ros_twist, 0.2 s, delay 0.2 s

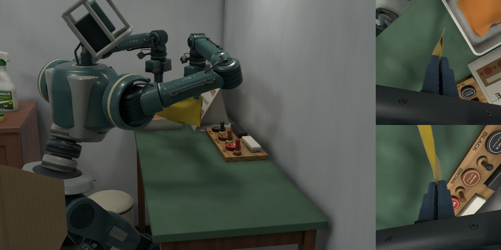R 421 -151 203, 1 0 -100, 99 10 1, 2. L 399 48 203, 0 0 -100, 100 10 0, 2. Base. Camera -784 -1276 584, 69 67 -29, 70 -71 1

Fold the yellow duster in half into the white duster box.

right_twist: {linear: {x: -0.012, y: 0.063, z: 0.005}, angular: {x: 0.00, y: 0.00, z: -0.18}}
right_gripper: {position: 0.001}
left_twist: {linear: {x: 0.027, y: 0.066, z: 0.005}, angular: {x: 0.00, y: 0.00, z: -0.18}}
left_gripper: {position: 0.000}
cmd_vel: {linear: {x: 0.000, y: 0.000}, angular: {z: 0.00}}
